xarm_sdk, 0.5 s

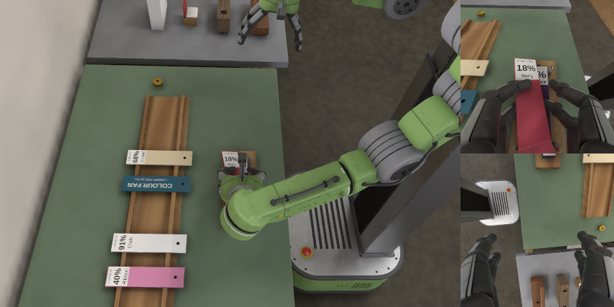R 342 -168 212, 10 9 -99, 99 -5 9, 126, tips 18 -74 147, 18 74 147, -18 74 147, -18 -74 147. L 422 145 48, -1 -72 -69, -100 2 -1, 25, tips 18 25 146, 18 -16 143, -18 -13 143, -18 13 143. Base. Camera 476 651 931, -3 -55 -84, -100 2 3
right.set_servo_cartesian([342.0, -168.1, 212.3, 174.6, -5.5, 87.6])
right.set_gripper_position(850)
right.move_thumb(18.4, -73.9, 146.7)
right.move_index(18.4, 73.6, 146.7)
right.move_middle(-18.4, 73.6, 146.7)
right.move_ring(-18.4, -73.7, 146.7)
left.set_servo_cartesian([421.6, 145.1, 48.2, -179.3, -46.2, -91.7])
left.set_gripper_position(169)
left.move_thumb(18.4, 25.0, 146.3)
left.move_index(18.4, -16.2, 143.2)
left.move_middle(-18.4, -13.5, 143.2)
left.move_ring(-18.4, 13.3, 142.9)
base.move(0.0, 0.0, 0.0)

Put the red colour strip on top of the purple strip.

right.set_servo_cartesian([342.8, -168.0, 212.2, 174.6, -5.5, 87.6])
right.move_ring(-18.4, -73.6, 146.7)
left.set_servo_cartesian([420.8, 145.2, 51.2, -180.2, -45.6, -90.8])
left.set_gripper_position(525)
left.move_thumb(18.4, 39.8, 146.6)
left.move_index(18.4, -59.6, 145.7)
left.move_middle(-18.4, -47.0, 146.1)
left.move_ring(-18.4, 47.7, 146.6)
base.move(0.1, 0.0, 0.0)
